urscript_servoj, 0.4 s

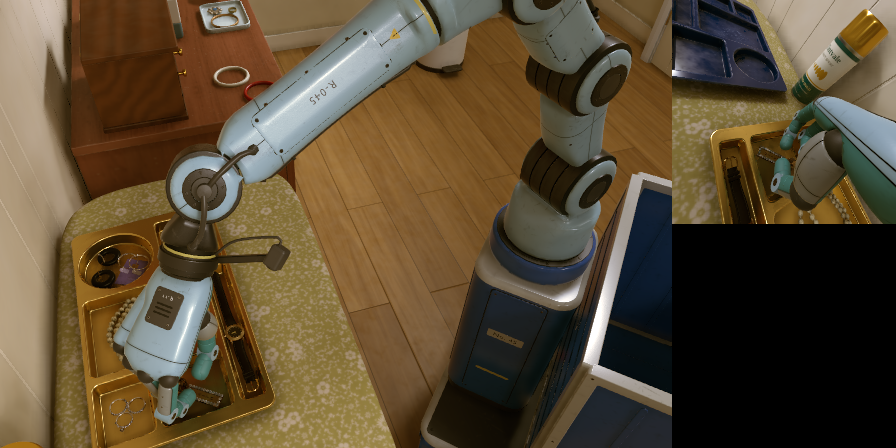R joints -58 18 15 83 -146 -38 122, 564 674 17, 0 0 -100, -7 100 0, 6, tips 20 38 128, 24 70 130, 8 54 75, -12 52 66, -26 50 60. Camera 249 901 667, 32 -61 -72, -88 -47 0
servoj([-1.0193, 0.3066, 0.2612, 1.4498, -2.5409, -0.6657, 2.1283])
rq_move(241)
set_thumb([0.020, 0.038, 0.128])
set_index([0.024, 0.070, 0.130])
set_middle([0.008, 0.054, 0.075])
set_ring([-0.012, 0.052, 0.066])
set_little([-0.026, 0.050, 0.060])

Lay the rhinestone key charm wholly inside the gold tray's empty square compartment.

servoj([-1.0062, 0.1280, 0.2494, 1.5615, -2.5010, -0.6558, 2.0858])
rq_move(207)
set_thumb([0.020, 0.028, 0.128])
set_index([0.020, 0.083, 0.130])
set_middle([0.008, 0.052, 0.087])
set_ring([-0.012, 0.049, 0.074])
set_little([-0.025, 0.047, 0.068])
